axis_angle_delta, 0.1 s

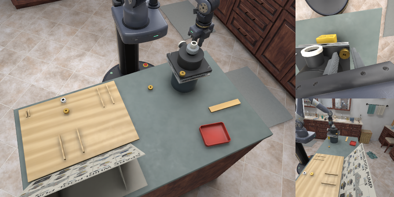R 435 197 1039, 0 0 -100, -24 97 0, 35. Base. Camera 1113 -318 1782, -51 21 -83, 33 94 3

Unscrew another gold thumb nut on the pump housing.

position: 0.0 0.0 -0.3; rotation: 0.00 0.00 -1.00 23.5
base: 0.0 0.0 0.0
